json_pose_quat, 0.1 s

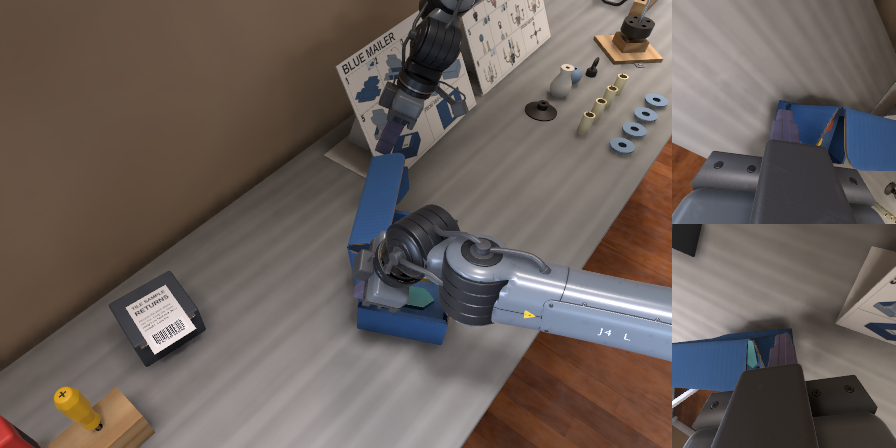R 415 -155 1001, 31 21 -93, 7 -98 -20, 0. L 387 156 976, 34 -20 -92, 8 -97 24, 0. Base. Camera 321 584 1625, 16 -64 -75, -97 -24 -1
{"right": {"position": [0.415, -0.155, 1.001], "rotation": [0.105, -0.982, -0.019, -0.159], "gripper": 0.000}, "left": {"position": [0.387, 0.156, 0.976], "rotation": [0.113, 0.977, 0.062, 0.168], "gripper": 0.000}, "base": [0.000, 0.000, 0.000]}

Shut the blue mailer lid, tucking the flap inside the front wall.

{"right": {"position": [0.417, -0.150, 0.987], "rotation": [0.130, -0.980, 0.028, -0.150]}, "left": {"position": [0.406, 0.151, 0.986], "rotation": [0.128, 0.977, 0.065, 0.157]}}
